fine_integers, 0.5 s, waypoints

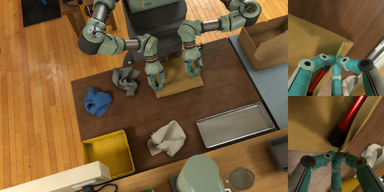R 496 -113 841, 57 0 -82, 82 0 57, 0, tips 0 -8 147, 3 5 148, -6 4 149. L 480 86 844, 57 0 -82, 41 87 29, 0, tips 0 7 144, 8 -4 144, -7 -2 143. Base. Camera 1037 -252 1953, -42 5 -91, 27 96 -7
49594,-11307,84115,18723,18766,5933,0,0,-834,14688,341,522,14751,-636,400,14885,47982,8614,84360,6532,24589,2102,0,0,736,14409,755,-436,14407,-655,-193,14303,0,0,0

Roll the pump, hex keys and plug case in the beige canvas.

48655,-11413,83807,18723,18769,5944,3189,0,1554,13136,-2430,-1359,12193,2531,-1417,12118,46466,8626,83892,6538,24598,2101,0,0,225,14108,-137,48,13896,27,-5,13967,8,2,2
